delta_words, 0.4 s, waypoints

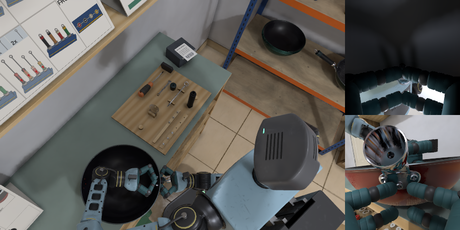R 18 1039 225, -97 -20 -11, -13 9 99, 10, tips 19 -13 108, 19 13 108, -19 13 109, -19 -13 108. L 30 1000 224, 98 18 2, -2 -1 100, 0, tips 19 7 110, 19 -8 110, -19 -6 108, -19 5 109. Base. Camera 1090, 8 88 46, 100 -9 0

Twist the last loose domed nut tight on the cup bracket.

R right 3 away 5 tipaway 21 cw 9 open 1t500499501i500501501m500501500r500499501 L right 0t500495497i500507495m500505497r500495497 B500500500
